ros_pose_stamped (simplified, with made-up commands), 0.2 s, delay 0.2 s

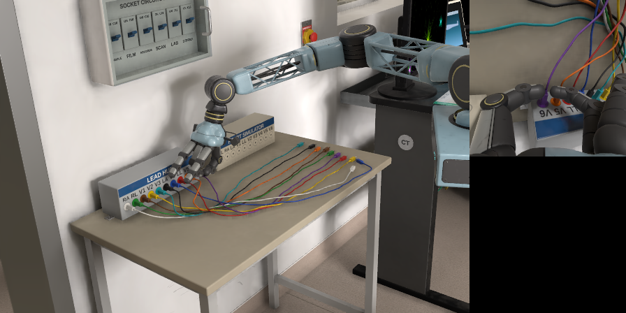R 851 -95 41, 20 23 -95, 27 92 28, 7, tips 0 -17 158, 30 122 160, 0 14 159, -30 120 161. Base. Camera 260 1490 799, 27 -88 -38, -96 -27 -6
pose: {position: {x: 0.8507, y: -0.0955, z: 0.0409}, orientation: {x: 0.151, y: 0.976, z: 0.132, w: 0.084}}
gripper: {position: 0.0074}
thumb: {thumb_x: 0.0000, thumb_y: -0.0169, thumb_z: 0.1576}
index: {index_x: 0.0303, index_y: 0.1219, index_z: 0.1596}
middle: {middle_x: 0.0000, middle_y: 0.0138, middle_z: 0.1592}
ring: {ring_x: -0.0303, ring_y: 0.1195, ring_z: 0.1608}
base: {forward: 0.0000, left: 0.0000, turn_left: 0.000}

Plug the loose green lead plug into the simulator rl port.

pose: {position: {x: 0.8290, y: -0.0948, z: 0.0795}, orientation: {x: 0.151, y: 0.976, z: 0.132, w: 0.084}}
gripper: {position: 0.0152}
thumb: {thumb_x: 0.0000, thumb_y: -0.0199, thumb_z: 0.1579}
index: {index_x: 0.0303, index_y: 0.1257, index_z: 0.1559}
middle: {middle_x: 0.0000, middle_y: 0.0183, middle_z: 0.1595}
ring: {ring_x: -0.0303, ring_y: 0.1247, ring_z: 0.1572}
base: {forward: 0.0002, left: 0.0000, turn_left: -0.001}
